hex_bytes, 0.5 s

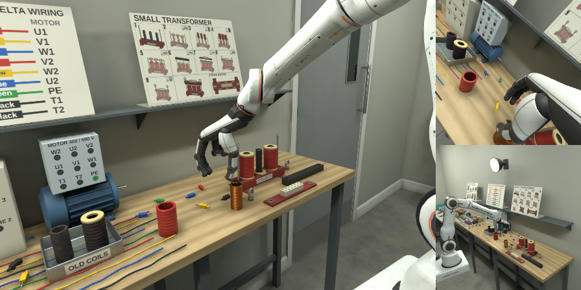R -14 310 782, -1 100 -1, -82 0 57, 62, tips 22 25 177, 34 108 178, 9 108 178, -14 57 94, -30 55 85. Camera 1300, -1 27 96, 100 4 0

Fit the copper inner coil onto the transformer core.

55069B8DD7FD7EB86F8B9800800800800800800800800800800800800800800800
